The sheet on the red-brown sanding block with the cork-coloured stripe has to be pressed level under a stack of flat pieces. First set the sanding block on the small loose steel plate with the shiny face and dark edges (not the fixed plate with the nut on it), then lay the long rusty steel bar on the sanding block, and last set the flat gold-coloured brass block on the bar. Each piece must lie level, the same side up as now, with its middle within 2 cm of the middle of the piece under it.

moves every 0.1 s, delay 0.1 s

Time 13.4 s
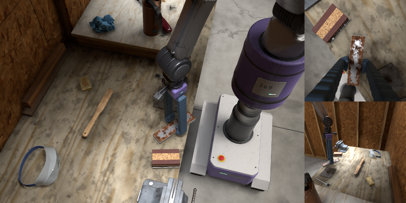C557 R523781406509599506443500582050e554578423

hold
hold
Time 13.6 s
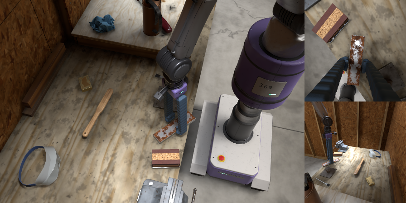C557 R523780406508599506443500582049e554578423

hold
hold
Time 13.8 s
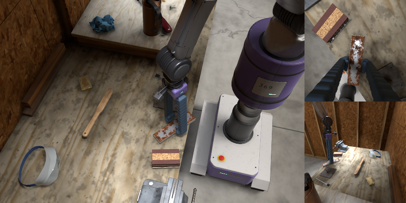C557 R523780406508599506443500582049e554578423

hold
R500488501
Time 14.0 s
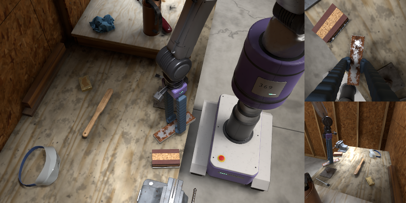C557 R523780406508599506443500582035e554578423

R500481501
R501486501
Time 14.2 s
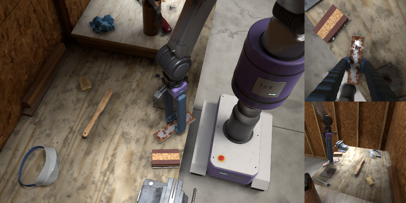C557 R522779406508599506443500582035e555577424

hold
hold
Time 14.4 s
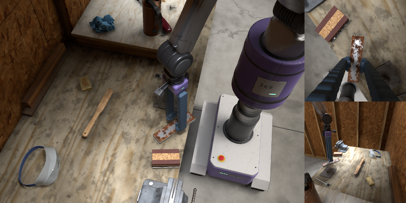C557 R523776406508599506443500582035e557575425

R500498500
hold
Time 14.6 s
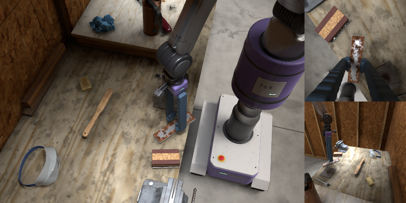C557 R523776406508599506443500582035e557575425

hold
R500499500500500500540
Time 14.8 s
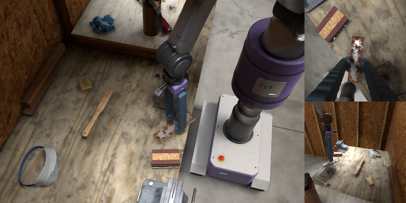C557 R523776406508599506443500582035e557575425

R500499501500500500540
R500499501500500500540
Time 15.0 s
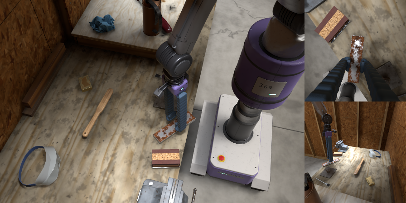C557 R522776406508599506443500582042e557575425

R500498500500500500533
hold
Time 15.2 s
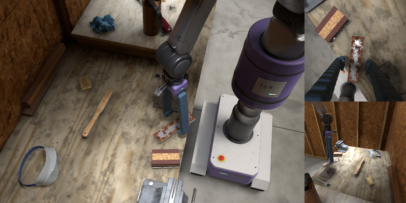C557 R522776406508599506443500582081e557575425

hold
R501499501
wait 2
